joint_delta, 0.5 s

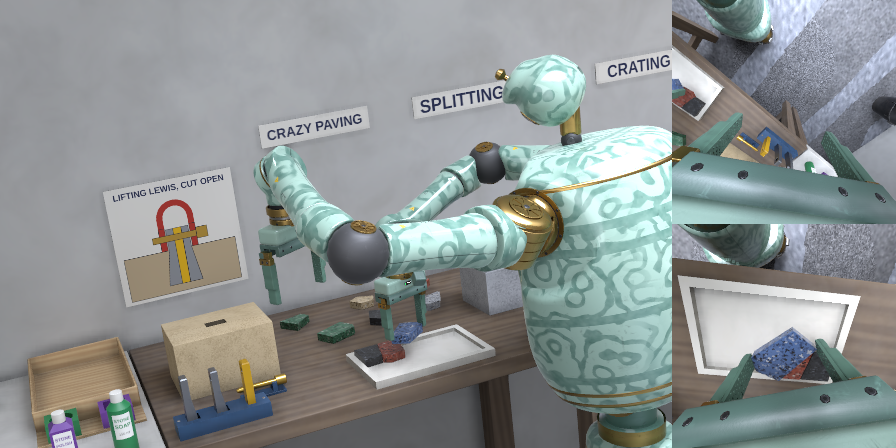R joints 103 -3 -112 78 -105 82 -114, 471 62 883, 1 0 -100, 19 98 0, 85. L joints 130 76 -101 106 154 -136 82, 416 422 1107, 0 0 -100, 0 100 0, 110. Torso joints 299. Base. Camera -686 1527 1608, 65 -72 -25, -76 -64 -14

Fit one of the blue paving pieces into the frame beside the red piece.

R483444489479497487224490 L502500500500502498502500 B500500500
